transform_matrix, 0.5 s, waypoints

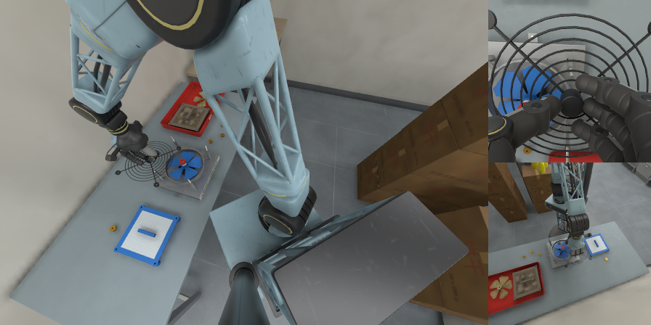R 496 387 220, 2 3 -100, 69 72 3, 24, tips 0 -22 175, 30 15 176, 0 26 179, -30 14 176. Camera -1 175 804, 44 -21 -87, -43 -90 0
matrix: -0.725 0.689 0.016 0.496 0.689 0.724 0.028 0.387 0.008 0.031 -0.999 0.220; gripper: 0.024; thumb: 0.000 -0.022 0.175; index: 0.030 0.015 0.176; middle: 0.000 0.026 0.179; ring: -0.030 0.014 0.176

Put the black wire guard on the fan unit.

matrix: -0.724 0.690 0.012 0.485 0.690 0.724 0.020 0.280 0.005 0.023 -1.000 0.212; gripper: 0.009; thumb: 0.000 -0.014 0.172; middle: 0.000 0.011 0.175; ring: -0.030 0.015 0.176
